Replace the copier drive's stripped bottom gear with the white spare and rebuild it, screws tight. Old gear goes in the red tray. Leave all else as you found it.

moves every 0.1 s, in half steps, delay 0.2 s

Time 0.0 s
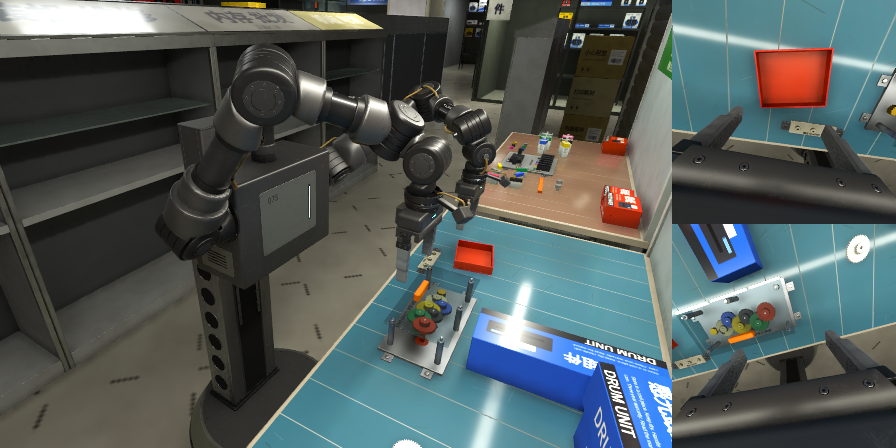C527 R539606420500600500444500417110e471520417 L600633527500600500444500417110e572553580

hold
R500496500 L500496500
R500490500e500490500 L500490500e500490500
R500478500e500478500 L500478500e500478500
R500468500e502466499 L500468500e500466500
R499458498e500458500 L497458500e500458500
R499448498e498452501 L499448498e500452500
R500440500e495448504 L500440500e497448500
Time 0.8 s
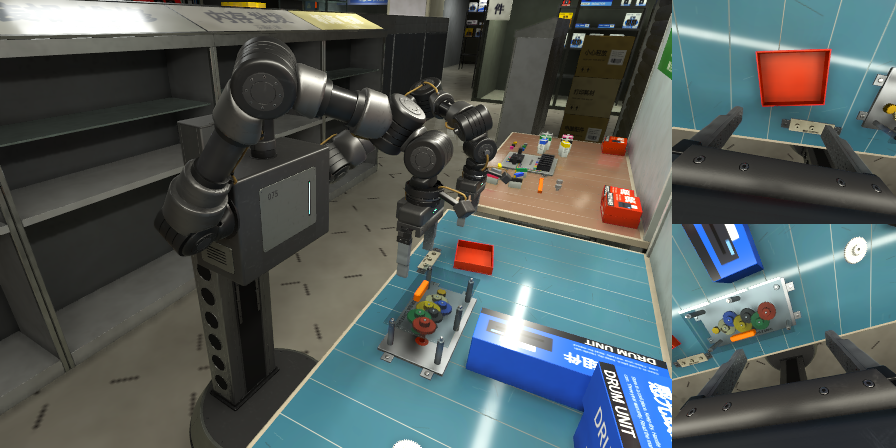C527 R539603420500600500444500417110e471517417 L600630527500600500444500417110e572550580

R498446501e497450502 L500446500e497450500
R498452501e498454501 L500452500e500452500
R497456500e500456500 L500456500e500456500
R500454500e500456500 L500452500e500454500
R500456500e500456500 L499454498e500456500
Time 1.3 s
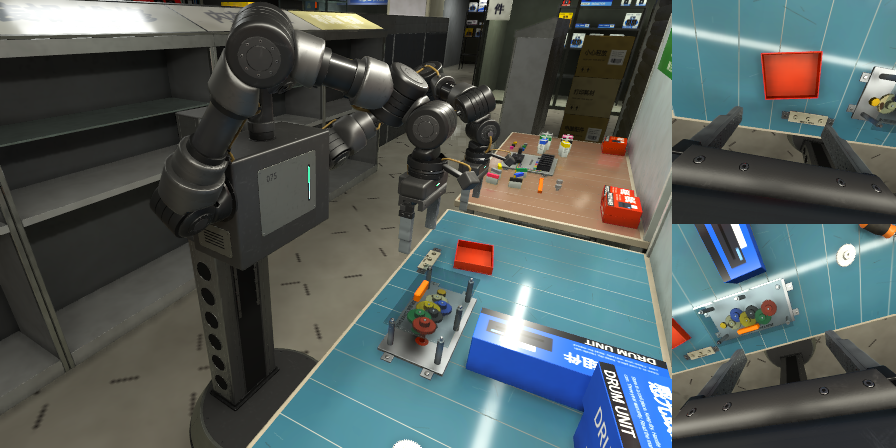C527 R539589420500600500444500417110e470505418 L600617527500600500444500417110e571538580

R500458500e502456499 L499456498e500456500
R500456500e500456500 L500456500e500456500
R500456500e500456500 L500456500e500456500
R500456500e500456500 L500456500e500456500
R499456498e500456500 L498456501e500456500
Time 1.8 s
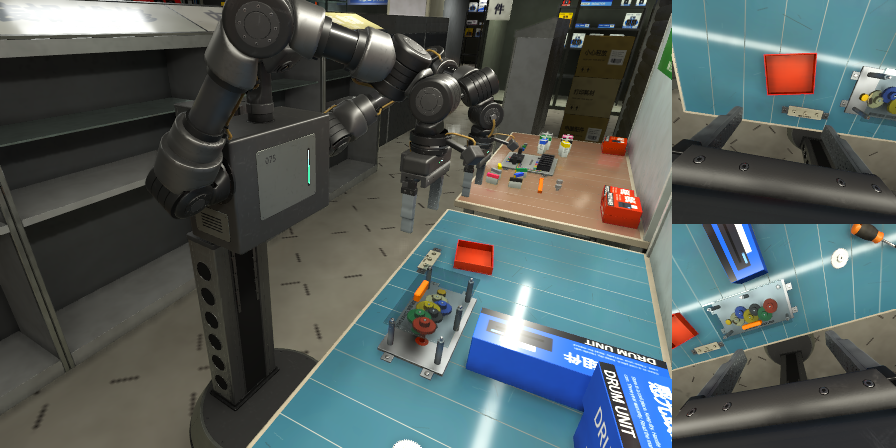C527 R539579420500600500444500417110e471494418 L600606527500600500444500417110e571527580

R499456498e500456500 L498456501e500456500
R500456500e500456500 L500458500e500456500
R500458500e502456499 L500456500e500456500
R500456500e502454499 L500456500e502456499
R500454500e499452498 L499452498e500454500
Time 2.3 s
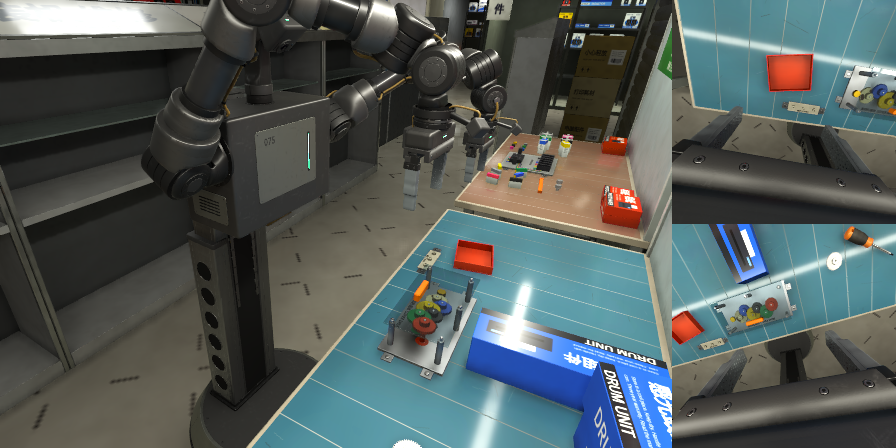C527 R539568420500600500444500417110e470484418 L600595527500600500444500417110e571516580

R498452501e499452498 L499454498e500454500
R498454501e500454500 L500452500e500454500
R499454498e500454500 L500454500e500454500
R500456500e500454500 L500456500e500454500
R500460500e500456497 L500462500e503456500
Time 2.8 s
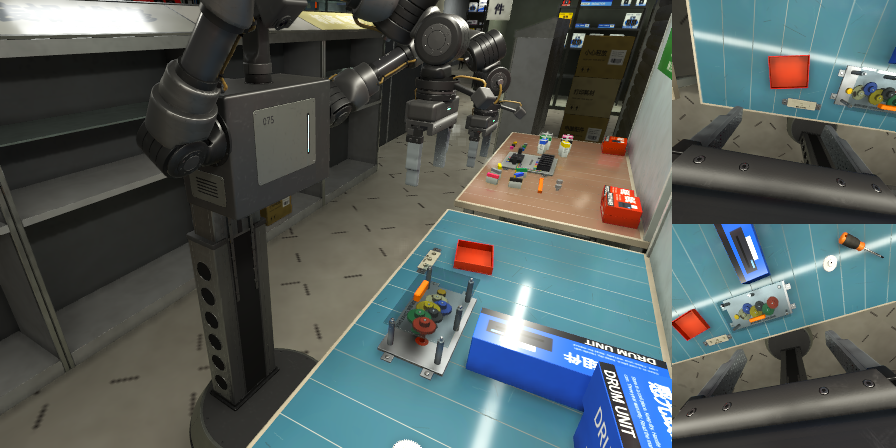C527 R539557420500600500444500417110e471472417 L600584527500600500444500417110e571505580

R500470500e504460495 L500468500e503464500
R499482498e502476496 L498482501e503478500
L500492500
hold
hold
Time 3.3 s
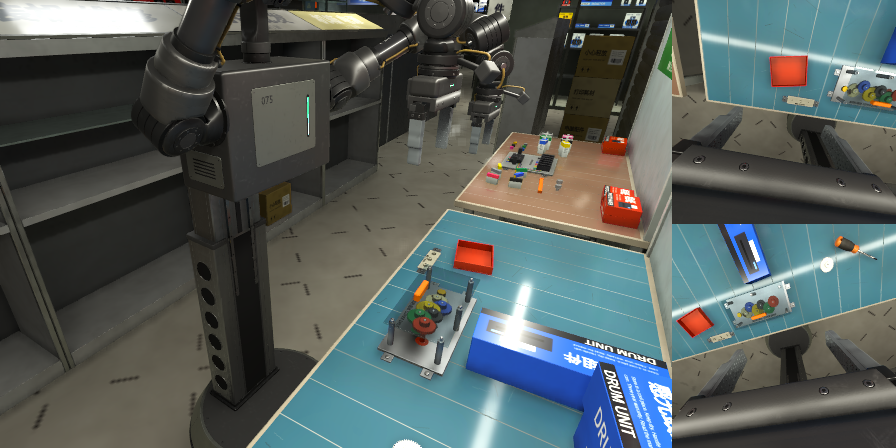C527 R539549420500600500444500417110e471463417 L600575527500600500444500417110e572496580

hold
hold
B502500507
R500498500 B505500523
B509500541
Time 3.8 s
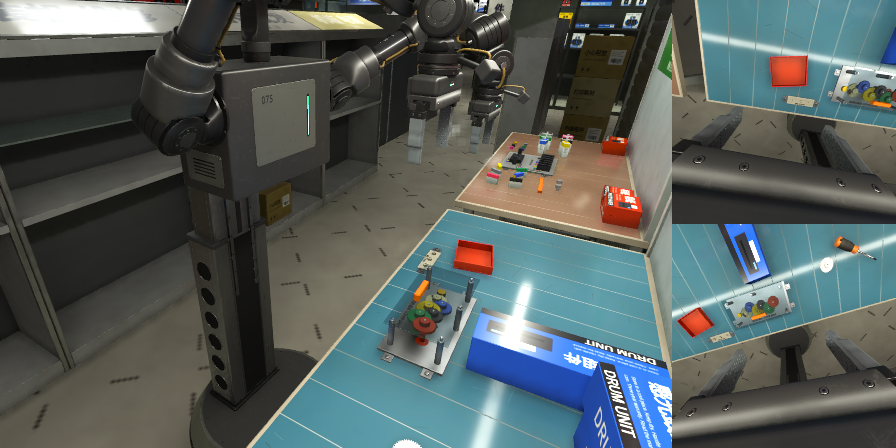C527 R539548420500600500444500417110e471463417 L600575527500600500444500417110e572496580

R506500505 L502502506 B511501550
B511500546
B508500531
R495498496 L498498497
L494494489
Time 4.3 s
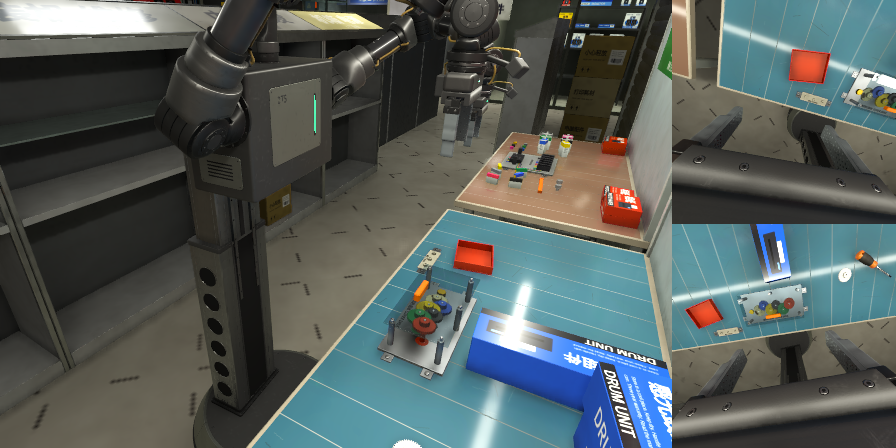C527 R553548431500600500455500411110e486463419 L600576545500600500455500411110e564496594

hold
hold
hold
hold
R501500502500538500460 L501502502500544500460
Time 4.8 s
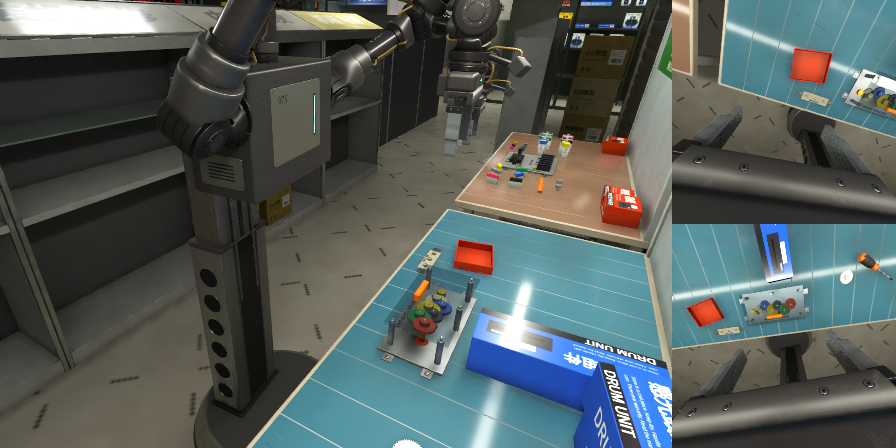C527 R555548432500600500456500410110e488463420 L599575546500600500457500410110e563496596

R498500497500576500460 L499498498500590500460
R496500495500598500460 L496496495500618500460e495488496
R498500497500596500460 L498498497500620500460
R498500491500568500463 L500500500500618500469
R496500478500538500500 L501500502500618500500e495490496
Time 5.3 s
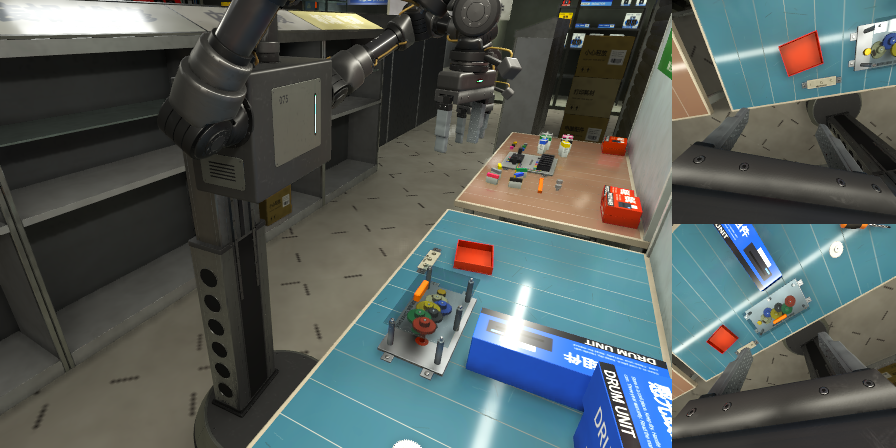C527 R555548432500600500420500441085e489464417 L599575547500600500415500448086e563495595

R488500454500526500500e492506459 L501500502500620500500
R481498432500530500500e487510442 L499498498500620500500
R475498414500538500500e486516428 L498498497500620500500
R476500405500540500500e483516430 L498498497499620498500
R476502405500542500500e482520429 L500500500499620498500e500502503
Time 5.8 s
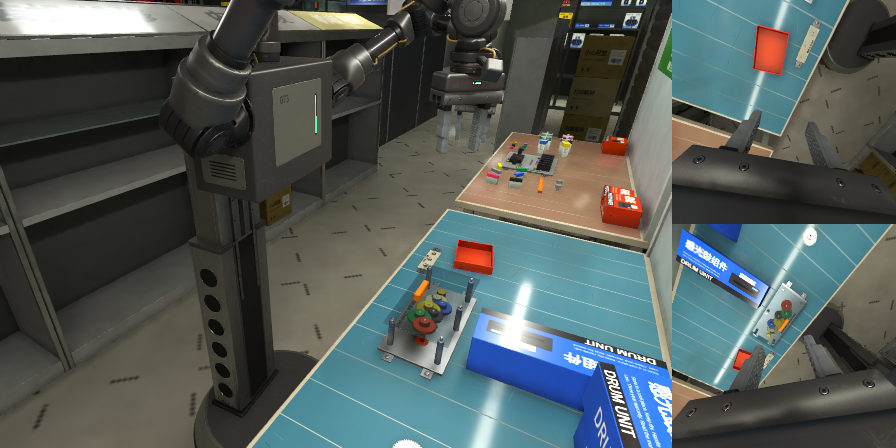C527 R553548423500600500404500473055e488466409 L599575547500600500410500544062e562492594

R478500407500544500500e479518436 L501500502500620500500
R477500410498544501500e476516445 L501500502500618500500
R476498408498542501500 L500498500500618500500
R475500406498542501500 L497498500500620500500e500502503
R475498406500544500500 L497500500500622500500e505512506
